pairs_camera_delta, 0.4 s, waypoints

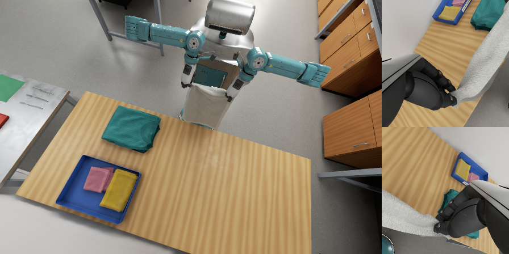R -8 -225 790, 6 14 99, -51 86 -9, 1, tips 14 34 126, 20 50 125, 4 50 125. L 201 -162 777, 8 15 99, 58 -81 8, 2, tips 14 -35 126, 22 -53 126, 3 -51 126. Base. Camera 1887, 7 -36 -93

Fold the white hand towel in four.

R: position x=+6 y=-18 z=+20 rotation rx=+1.6 ry=+0.9 rz=-0.2 grip=-1 thumb thumb_x=+2 thumb_y=+19 thumb_z=-6 index index_x=+0 index_y=-11 index_z=-3 middle middle_x=+1 middle_y=-4 middle_z=-2 | L: position x=+6 y=-18 z=+20 rotation rx=+1.3 ry=+0.9 rz=-0.2 grip=-2 thumb thumb_x=+3 thumb_y=-20 thumb_z=-7 index index_x=-1 index_y=+11 index_z=-5 middle middle_x=+1 middle_y=+6 middle_z=-3
